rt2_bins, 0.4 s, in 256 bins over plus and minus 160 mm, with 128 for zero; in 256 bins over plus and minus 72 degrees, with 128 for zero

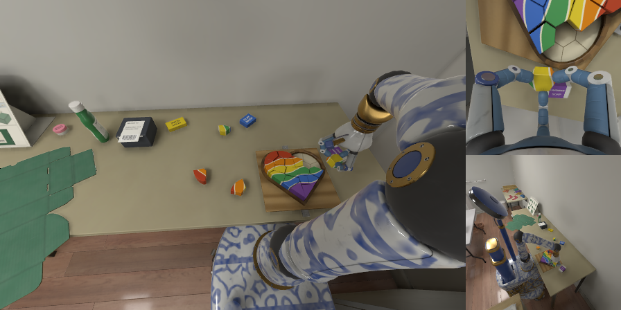R 310 -206 74, -1 -1 -100, 99 -17 0, 34, tips 0 -26 133, 21 12 132, -22 12 132. Base. Camera 13 146 535, 59 -4 -81, -6 -100 0

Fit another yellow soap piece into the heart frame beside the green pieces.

0 142 175 122 128 128 82 220 128 129 127 126 128 127 130 127 127 128 128 128
